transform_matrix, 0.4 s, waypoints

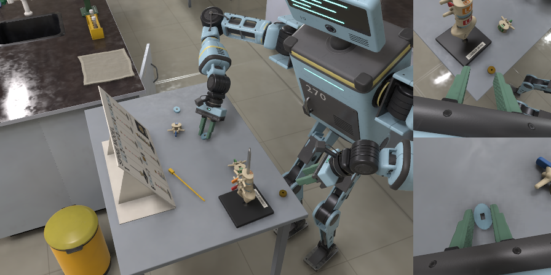R 459 -284 16, 47 16 -87, 33 -94 0, 27. L 448 199 179, 23 -63 -74, -94 -34 -1, 38. Base. Camera 1137 655 1057, -44 -60 -67, -80 61 -2
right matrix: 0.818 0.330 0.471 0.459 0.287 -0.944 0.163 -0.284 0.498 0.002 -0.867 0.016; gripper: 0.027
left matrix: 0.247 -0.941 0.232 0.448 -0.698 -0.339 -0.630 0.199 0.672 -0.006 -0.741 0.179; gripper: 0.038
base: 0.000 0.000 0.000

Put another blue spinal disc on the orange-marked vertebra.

right matrix: 0.810 0.354 0.467 0.461 0.308 -0.935 0.175 -0.278 0.498 0.002 -0.867 0.048; gripper: 0.000
left matrix: 0.246 -0.941 0.233 0.448 -0.699 -0.339 -0.630 0.199 0.672 -0.007 -0.741 0.179
